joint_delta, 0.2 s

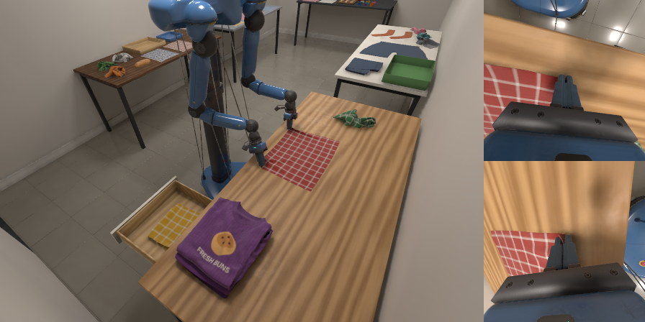R joints -16 -22 107 -20 -65 -68, 378 -200 821, 42 -20 -89, -91 -4 -42, 6. L joints -4 -14 106 0 -88 6, 363 197 822, 7 0 -100, -3 100 0, 2. Torso joints 767. Base. Camera 865 -1095 1798, -42 60 -68, 84 54 -4

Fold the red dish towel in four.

R494493503497501507523 L511500494501506489527 B500500500
